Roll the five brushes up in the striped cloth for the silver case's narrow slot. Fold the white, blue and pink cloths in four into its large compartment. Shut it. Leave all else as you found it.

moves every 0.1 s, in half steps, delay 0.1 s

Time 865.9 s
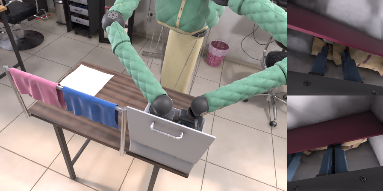C544 R545705423515591539407500536002e476618507 L573714419485597518403482516027e686592435

hold
hold
hold
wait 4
L497500503500500500497
L493500506500500500496
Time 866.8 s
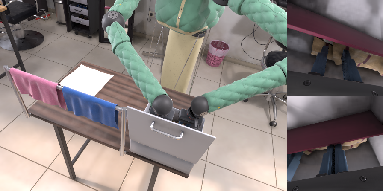C544 R545705423515591539407500536002e476618507 L573714419485597518403482516027e686592435

L493500506
L493502506500500498497
hold
L499500502500500500497
hold
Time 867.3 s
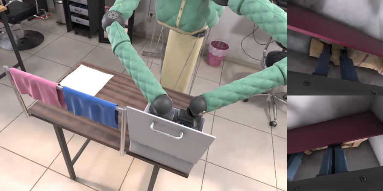C544 R545705423515591539407500536002e476618507 L572714420485597518403482516020e684592434

L499498502500500500497
L499498502
L499498502500498498497
hold
L500498502498500500497
